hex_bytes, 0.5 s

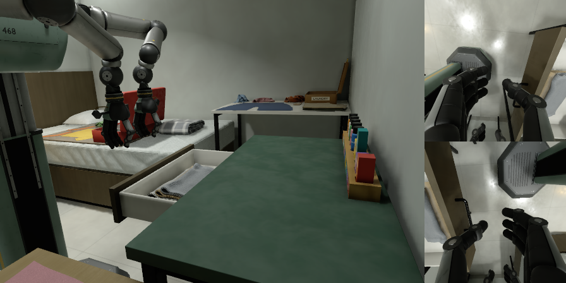R -338 230 929, 1 100 0, -92 1 39, 26, tips 0 -23 145, 23 21 147, 0 21 147, -23 21 147. L -272 231 1081, -1 100 0, 92 1 -39, 25, tips 0 22 145, 23 -21 147, 0 -21 147, -23 -21 147. Base. Camera 1121, -1 25 97, 100 5 0

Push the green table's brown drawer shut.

8067E180A7F87FD800CAB8008008008008008008008008008008008007FC85D8877257A27B0DEC8007B78018008358018008388018008488017D5805803
